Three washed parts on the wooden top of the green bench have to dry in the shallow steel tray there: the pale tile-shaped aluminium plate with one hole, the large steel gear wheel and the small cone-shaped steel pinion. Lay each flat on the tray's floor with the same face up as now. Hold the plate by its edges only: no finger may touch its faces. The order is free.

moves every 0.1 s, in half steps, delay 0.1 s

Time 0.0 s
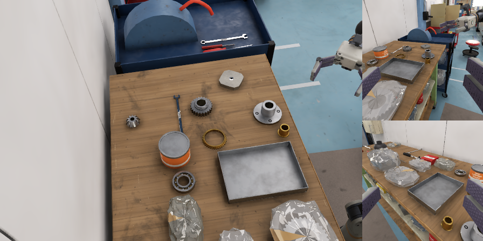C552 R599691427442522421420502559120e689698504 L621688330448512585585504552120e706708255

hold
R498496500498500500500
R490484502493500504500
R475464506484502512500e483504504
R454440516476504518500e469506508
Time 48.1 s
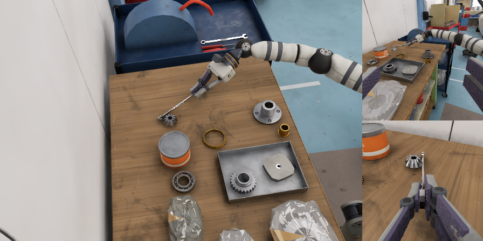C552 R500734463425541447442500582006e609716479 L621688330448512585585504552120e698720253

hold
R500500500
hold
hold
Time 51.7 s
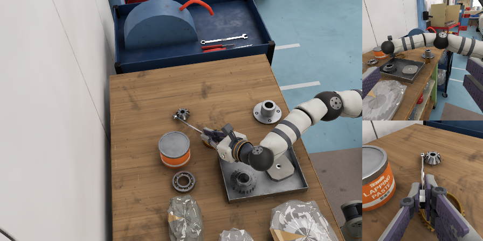C552 R507733415440544567575500567006e595704418 L621688330448512585585504552120e698720253

R551500547500540500500
R559500545502540500500
R563498544502542500500
R564500540500540500500
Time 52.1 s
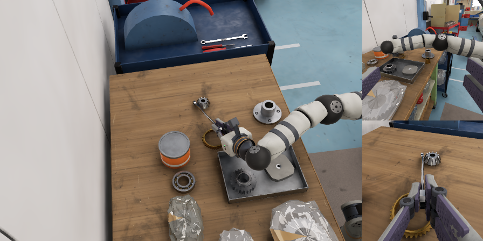C552 R517733424461544581590500544006e595705416 L621688330448512585585504552120e698720253

R560500533500536500500
R545498522500528498500
R530500513500522498500
R514500505500512500500
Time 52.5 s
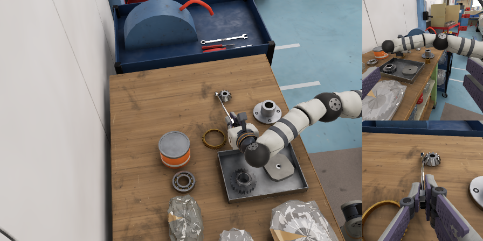C552 R528733430480544587597500523006e595705418 L621688330448512585585504552120e698720253

R505500503
hold
hold
R504476501
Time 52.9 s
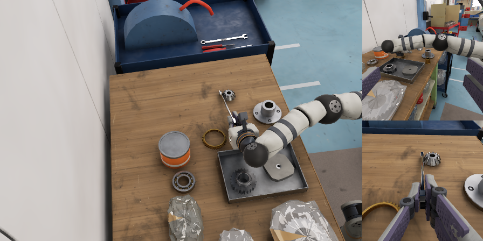C552 R529733430483544588598500519006e595706417 L621688330448512585585504552120e698720253

R508450500498500500500
R517432504491492506500e512426549
R528432512486484512500e524398589
R536448522477476516500e537392616
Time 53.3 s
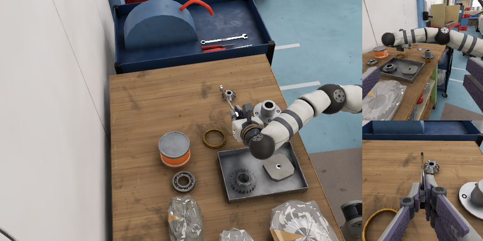C552 R531723430477546586597504524006e596698421 L621688330448512585586503552120e698720253

R537470524469472518500
R537486524466468519500
R535490524466466519500
R534492522466466519500e552502633
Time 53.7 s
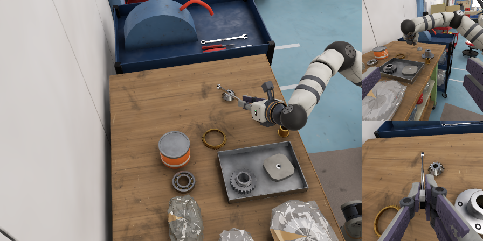C552 R538717435453557567588524542006e605681447 L621688330448512585586503552120e698720253

R534492522466466519500
R534496522466466519500e556544624
R536496522466466519500e557568622
R536498522465466517500e561586611
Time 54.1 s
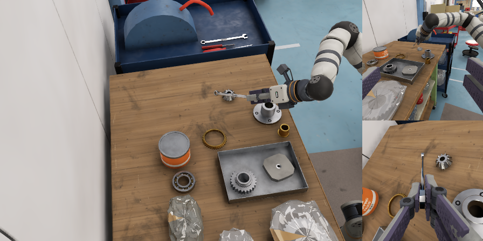C552 R546715440431561538571547553006e616684474 L621688330448512585586504552120e698720253

R534500522465464517500e570594600
R534502522466464519500e581596587
R534502522466466519500
R537504524465466517500
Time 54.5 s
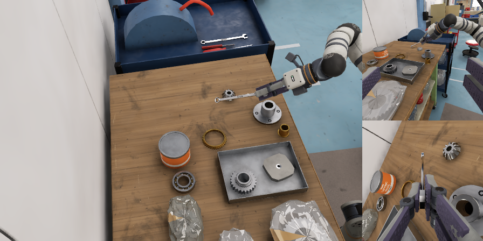C552 R553715444418557504549568554006e630702495 L621688330448512585586504552120e698720253

R538506521463464516500
R538508521463464516500
R538510521463464516500
R538512521463464516500
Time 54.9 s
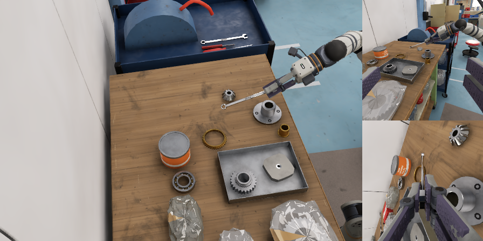C552 R561717448415544470529585544006e652719505 L621688330448512585586504552120e698720253

R539512523463464516500
R539512525461466516500e576556489
R537514526460468514500e561550487
R537520526460468512500e544548485
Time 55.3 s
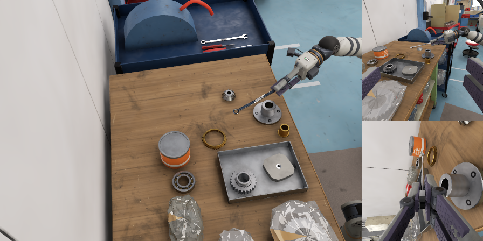C552 R569719453423523440510597524006e671732505 L621688330448512585586504552120e698720253

R535530524464470511500
R527540518471478509500
R515548509483486506500
R507546502
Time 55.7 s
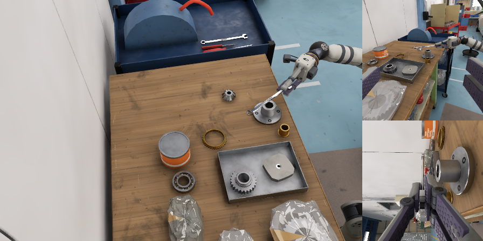C552 R575726457435502424501600502006e677743501 L621688330448512585585504552120e698720253

R502536501498498500526
R500522502
hold
R500502500
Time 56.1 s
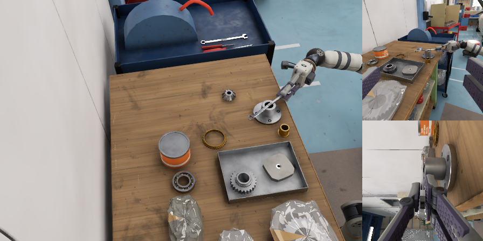C552 R576732457437500423500600500014e678748499 L621688330448512585585504552120e698720253

hold
hold
hold
hold
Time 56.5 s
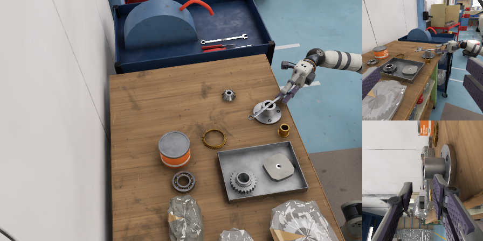C552 R576732457437500423500600500032e678748499 L621688330448512585585504552120e698720253

R515500517
R530500536
R542496551
R542486553502498500500
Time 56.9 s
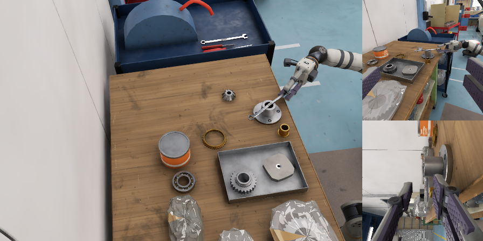C552 R580732462436500423500600500032e681749498 L621688330448512585586504552120e698720253

R526456539506498500500
R503432520515498500504
R480444509532496504500
R466472511546496509507e458438529
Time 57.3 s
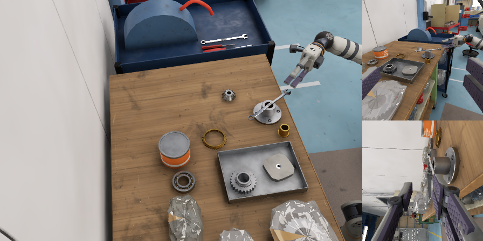C552 R583723469437506422500600508032e682746499 L621688330448512585585504552120e698720253

R460494512553494514500
R458504513553494516507
R458506513553492516500e456454513
R458508513556490517500e457452511
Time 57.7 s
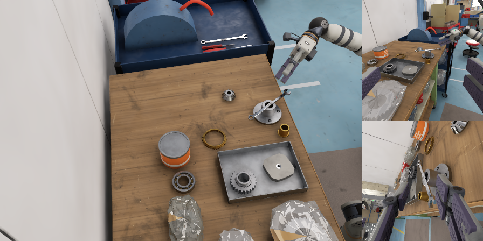C552 R575722471439529426490590543042e672734504 L621688330448512585585504552120e698720253

R459506510555488515500
R459508508555486513506
R458506506553484514500
R460506504553482514500
